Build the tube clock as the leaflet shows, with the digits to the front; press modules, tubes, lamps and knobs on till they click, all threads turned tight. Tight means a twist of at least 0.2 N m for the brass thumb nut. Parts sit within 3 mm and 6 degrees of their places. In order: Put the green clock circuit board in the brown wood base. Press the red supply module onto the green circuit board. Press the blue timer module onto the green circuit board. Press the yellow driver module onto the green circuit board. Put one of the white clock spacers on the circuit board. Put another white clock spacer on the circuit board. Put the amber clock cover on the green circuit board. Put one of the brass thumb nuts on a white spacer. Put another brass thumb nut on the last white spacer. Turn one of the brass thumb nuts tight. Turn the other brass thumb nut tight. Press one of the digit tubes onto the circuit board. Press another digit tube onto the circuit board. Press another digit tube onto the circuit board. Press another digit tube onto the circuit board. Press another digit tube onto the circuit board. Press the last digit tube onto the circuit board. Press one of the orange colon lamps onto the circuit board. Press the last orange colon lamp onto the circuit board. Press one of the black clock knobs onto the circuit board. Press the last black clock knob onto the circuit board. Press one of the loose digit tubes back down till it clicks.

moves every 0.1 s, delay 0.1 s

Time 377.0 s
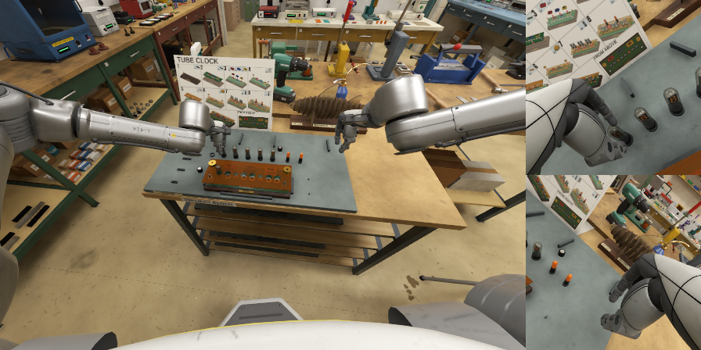C549 R560594364500600500493500600010t515532634i517570635m507547580r489543571e631506294 L460620389500600500490500400015t515472634i516428635m507453580r489457571e387539316 E496550

Lt501495500i501505500
Lt501495500i501505500
Lt501496500i501505500
Lt501494498i501507498
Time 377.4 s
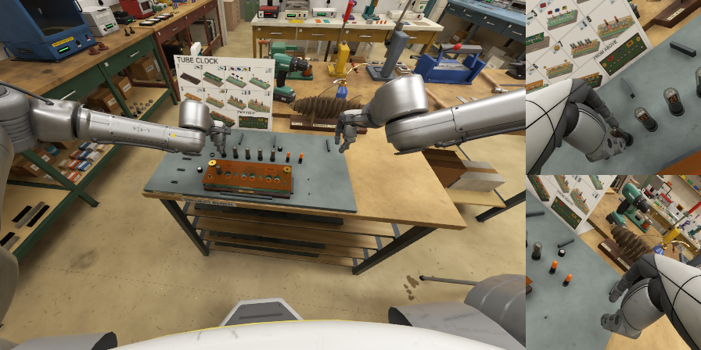C549 R560594364500600500493500600010t515532634i517570635m507547580r489543571e631506294 L460620389500600500490500400007t516467635i517434636m507453580r489457571e387539316 E496550

Lt502480493i503520492m500500497r500499498
Lt504468486i506531484r500500497
Lt504465484i506533483m500500496r500500497
L500495498t504464484i507533483m500500497r500500497
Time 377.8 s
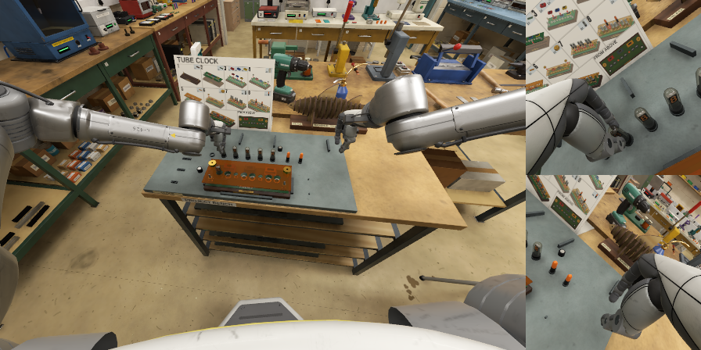C549 R560594364500600500493500600010t515532634i517570635m507547580r489543571e631506294 L460620389500600500490500400004t516465634i517436635m507453578r489456569e387539316 E496550

L500489498t504465484m500500497r500500497
L501481492t504465484m500500497r500499497e499486498
L504474482t504465484m500500497r500499497e496479495
L507470471500501500500t504465484m500500497r500499497
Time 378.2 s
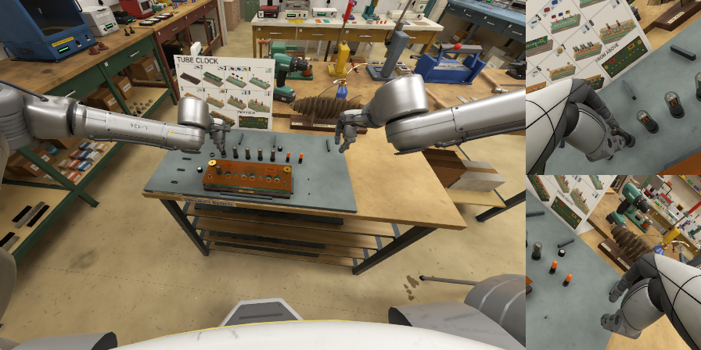C549 R560594364500600500493500600010t515532634i517570635m507547580r489543571e631506294 L460616388500600500490500400004t516465634i517436635m507453574r489456565e386536315 E496550

L510470462500501500500t504465484m500500497r500499497
L511474456t504465484m500500497
L512478454500500500500t504465484m500500497r500499498
L512486454500501500500t504465484m500499498r500499499e496490495
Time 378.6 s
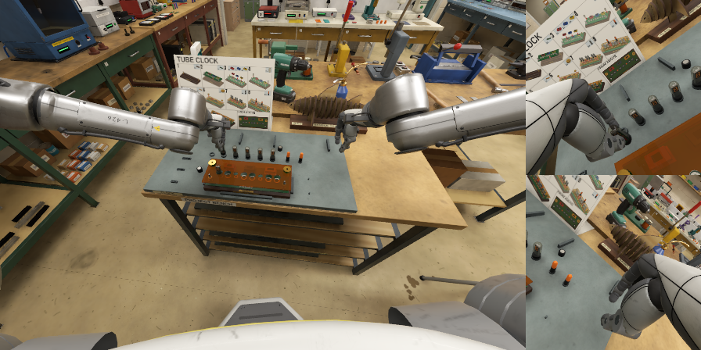C549 R560594364500600500493500600010t515532634i517570635m507547580r489543571e631506294 L464604375500600501489501401004t516465634i517436635m507453570r489455561e383528311 E496550

L512496457t504465484e499496499
L509505466t504465484e501504502
L505514480t504465484e502511504
L502514491t504465484
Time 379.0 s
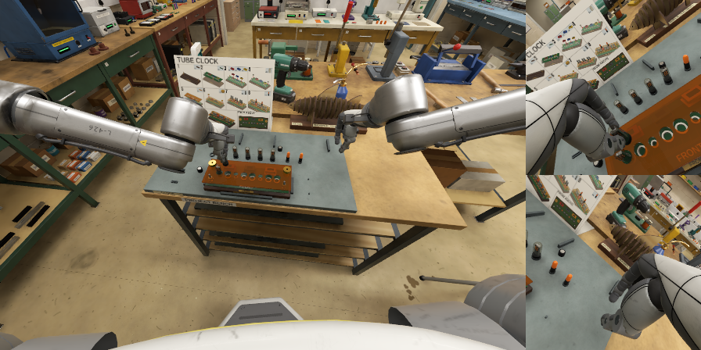C549 R560594364500600500493500600010t515532634i517570635m507547580r489543571e631506294 L468602358500600502489502401004t516465634i517436635m507452568r489454560e381527310 E496550

L500508497500500500500t504465484
Lt504465484
Lt504465484
Lt504465484
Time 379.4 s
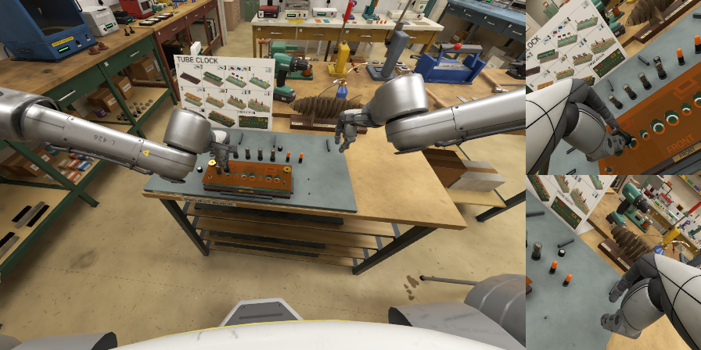C549 R560594364500600500493500600010t515532634i517570635m507547580r489543571e631506294 L469606356500600502489502401004t516465634i517436635m507452568r489454560e382529311 E496550

L499500499t504465484
L499502500499500499500t504465484
L499504500499501498500t504465484
L499505499t504465484
